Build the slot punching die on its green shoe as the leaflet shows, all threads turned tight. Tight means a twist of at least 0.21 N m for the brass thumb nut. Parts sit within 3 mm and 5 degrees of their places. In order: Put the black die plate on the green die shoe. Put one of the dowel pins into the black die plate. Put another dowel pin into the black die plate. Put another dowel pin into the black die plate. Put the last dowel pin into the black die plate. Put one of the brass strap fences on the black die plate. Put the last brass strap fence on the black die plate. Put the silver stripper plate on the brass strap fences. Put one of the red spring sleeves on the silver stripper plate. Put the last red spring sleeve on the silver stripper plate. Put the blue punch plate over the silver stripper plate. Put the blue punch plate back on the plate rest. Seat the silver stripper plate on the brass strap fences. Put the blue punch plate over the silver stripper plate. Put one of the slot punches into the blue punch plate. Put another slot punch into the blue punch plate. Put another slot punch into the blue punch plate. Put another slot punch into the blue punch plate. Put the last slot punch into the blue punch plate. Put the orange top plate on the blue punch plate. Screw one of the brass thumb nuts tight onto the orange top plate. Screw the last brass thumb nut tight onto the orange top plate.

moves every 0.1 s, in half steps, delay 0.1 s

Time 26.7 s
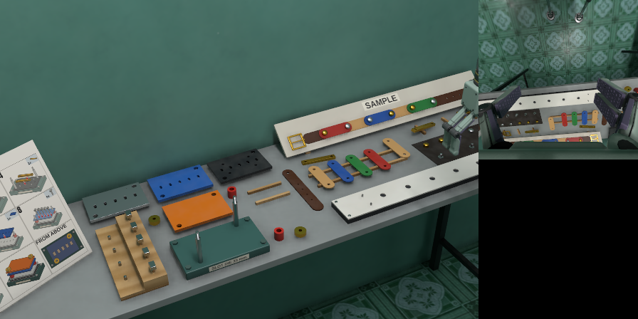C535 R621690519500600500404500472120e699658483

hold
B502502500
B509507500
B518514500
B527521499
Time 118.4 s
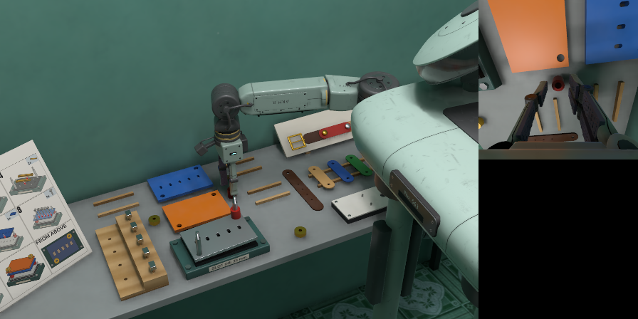C535 R486744566500600500472500596038e576683563

R502516499
hold
R500500500
R500500500500500500474
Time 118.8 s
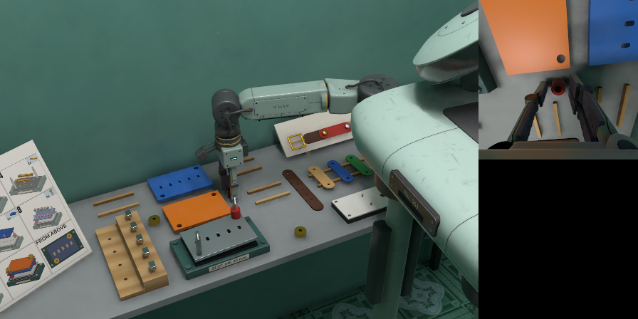C535 R486747566500600500472500596038e576684563

hold
hold
hold
hold
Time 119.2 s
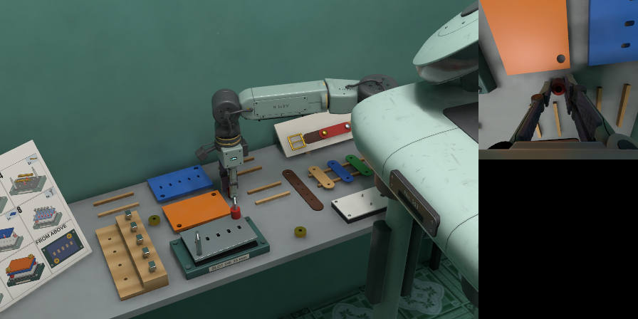C535 R486747566500600500472500596022e576684563

hold
hold
hold
hold
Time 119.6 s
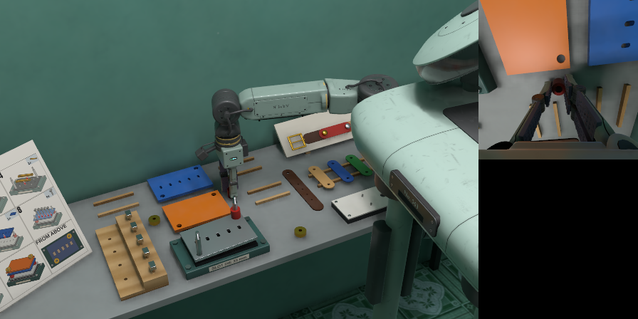C535 R486747566500600500472500596021e576684563

hold
R499476498
R497448490
R491428467500498500500
R483422440
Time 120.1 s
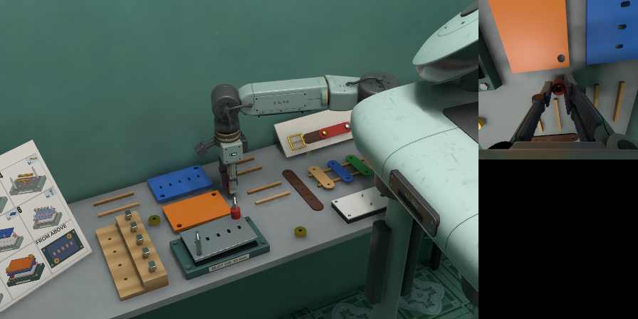C535 R485740565500600500472500596021e576679562

R477424417500496500500e469464489
R474432401500494500500
R471442392500494500500
R471450390499494498500
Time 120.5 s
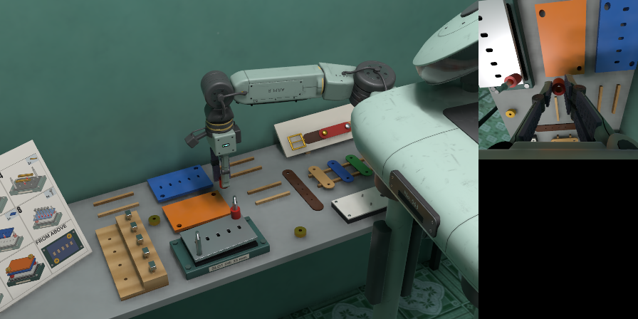C535 R480724546499600501469499595021e568671560

R469458386497494499500
R469464386498494501500
R469470384498494501500
R469478384500494500500
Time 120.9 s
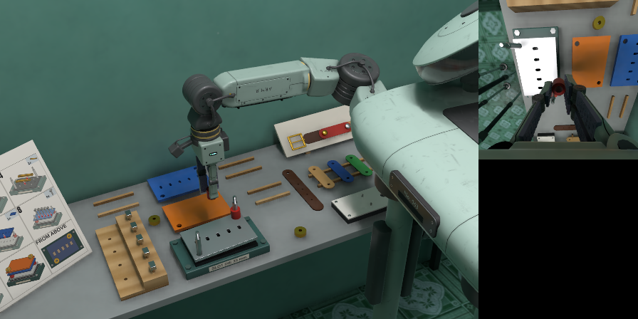C535 R474715521500600500464500593021e555665554

R470490396500494500500
R476502413
R487518447498498501500
R494526475
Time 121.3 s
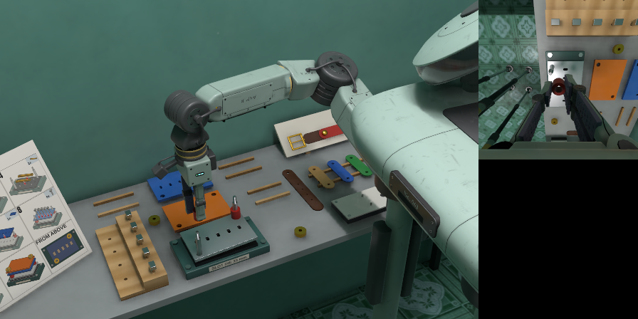C535 R468714501500600501461499592021e544662548

R498518494
hold
hold
hold
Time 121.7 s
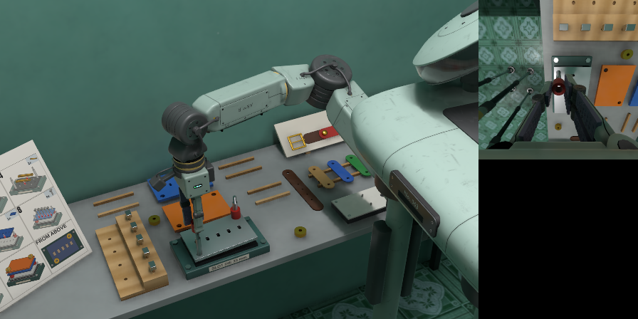C535 R468717499500600500461500592021e543664549

hold
hold
R498500501
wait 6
R500506500
R502512499
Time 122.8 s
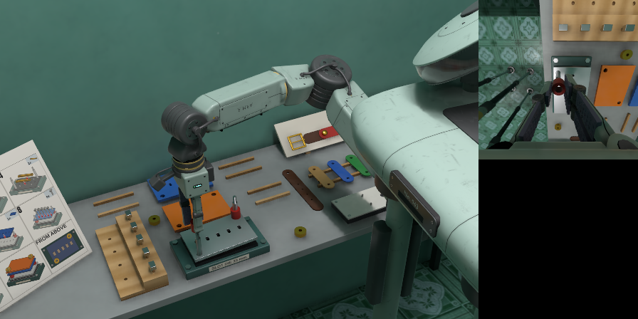C535 R468717499500600500461500592021e543664549

R502518499
R500520500
R500524500
R500528500
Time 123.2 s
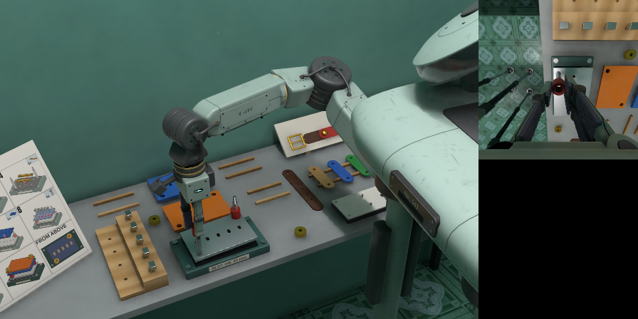C535 R468721499500600500461500592021e543666549

R500536500
R500544500
R500546500
R500544500
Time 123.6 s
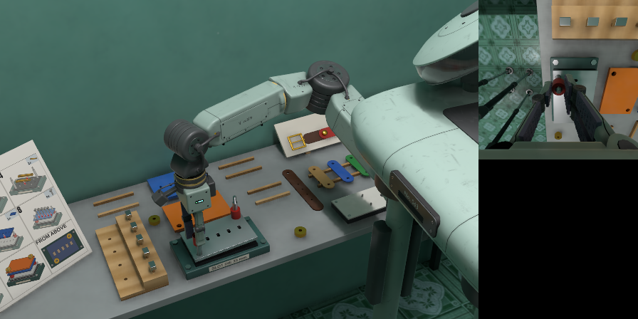C535 R468728499500600500461500592021e542668550

R500532500
R500518500
R500508500
hold
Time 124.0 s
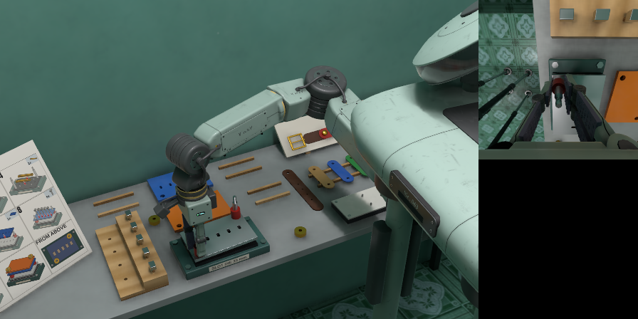C535 R468735499500600500461500592021e542671551

hold
R500502500500500500500
R500500500500500500511
hold
hold
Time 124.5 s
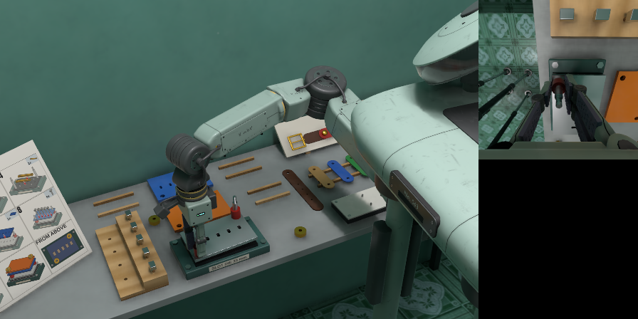C535 R468735499500600500461500592029e542671551

hold
hold
hold
R500476500
R500450500500500500540
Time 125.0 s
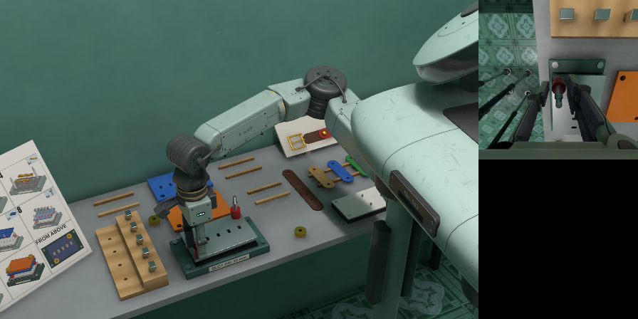C535 R468735499500600500461500592032e542671551

R501426502500500500540
R499416504500500500540
R496430520500500500540
R490452541500500500540
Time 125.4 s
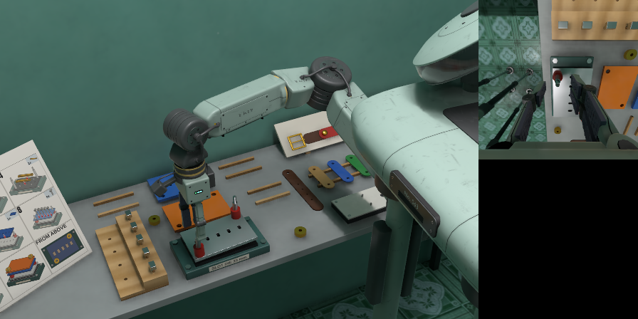C535 R467718501499600500461499592053e544664549

R484478575500500500540
R478496602500500500540
R476514615499500498539
R474528620
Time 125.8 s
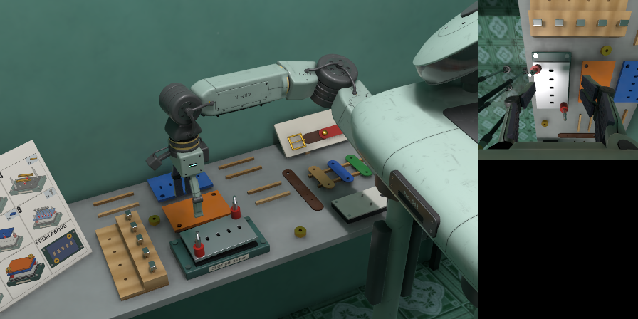C535 R463716520500600500461500592088e548666552

R475536617
R474540616503500501500
R475544611
R476550613
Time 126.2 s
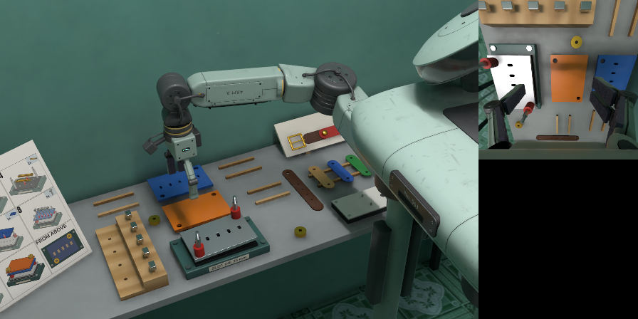C535 R458724545500600499461501592109e547672554

R476556613
R476556607
R476560602
R478562587
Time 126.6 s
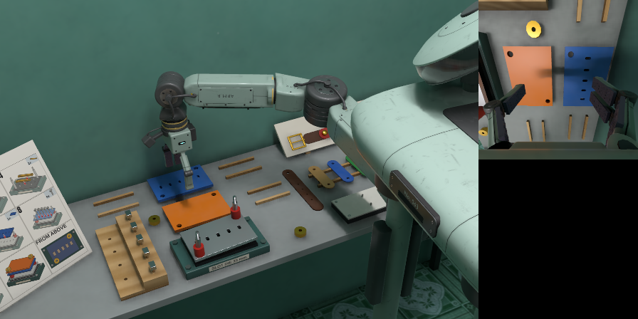C535 R453736569500600499461501592109e542681553

R484556562
R491542537
R494522515
hold
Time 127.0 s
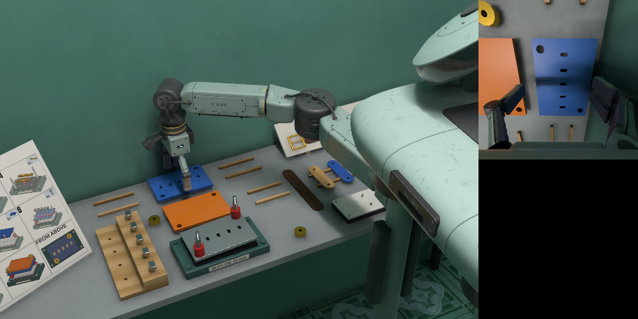C535 R451745578500600500461500592109e538686552

R498502501
hold
hold
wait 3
R497510505
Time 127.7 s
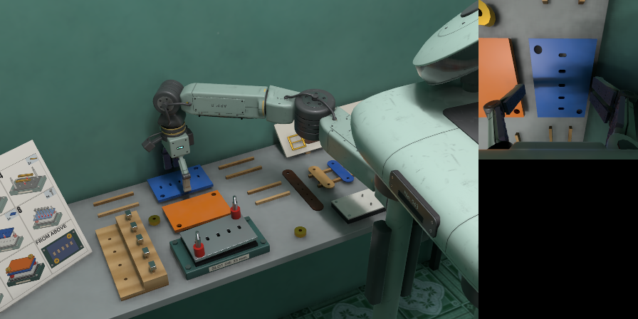C535 R451745578500600500461500592109e538686552

R497520509
R497526509
R499524503
R500516500
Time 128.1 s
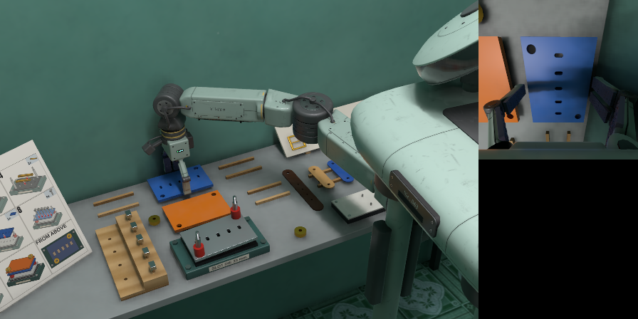C535 R450750579500600501461499592109e537689552

hold
hold
R500500500498500501481
hold
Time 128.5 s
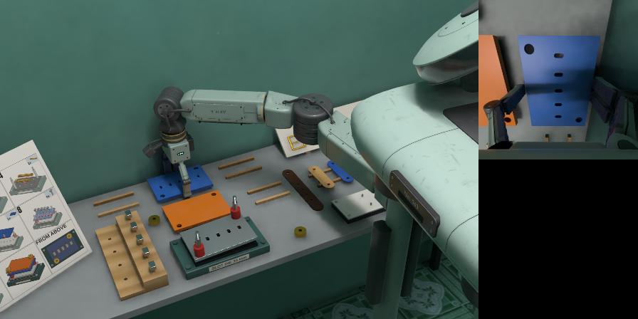C535 R450751580500600500461500592108e537689552

hold
hold
hold
hold
